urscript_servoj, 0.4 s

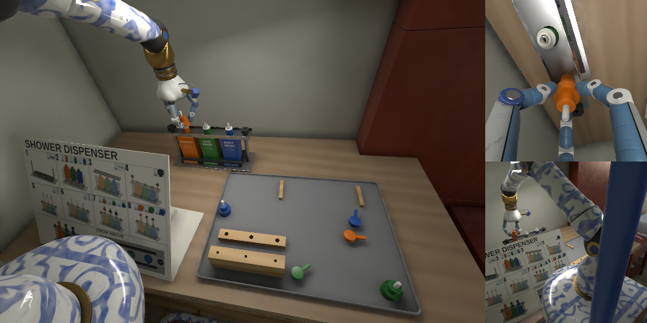R joints -11 47 -15 75 13 56 -136, 637 21 169, 5 0 -100, -64 77 -3, 29, tips 0 -22 146, 20 12 146, -20 12 146. Torso joints 574. Base. Camera 77 -324 538, 71 21 -68, 20 -98 -9
servoj([-0.1903, 0.8256, -0.2578, 1.3131, 0.2296, 0.9766, -2.3695])
rq_move(202)
set_thumb([0.000, -0.022, 0.146])
set_index([0.020, 0.012, 0.146])
set_middle([-0.020, 0.012, 0.146])
set_torso([0.574])
set_base([0.000, 0.000, 0.0000])

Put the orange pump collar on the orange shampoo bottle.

servoj([-0.1839, 0.8437, -0.2510, 1.3011, 0.2293, 0.9785, -2.3777])
rq_move(229)
set_thumb([0.000, -0.009, 0.140])
set_index([0.004, 0.003, 0.138])
set_middle([-0.003, 0.003, 0.138])
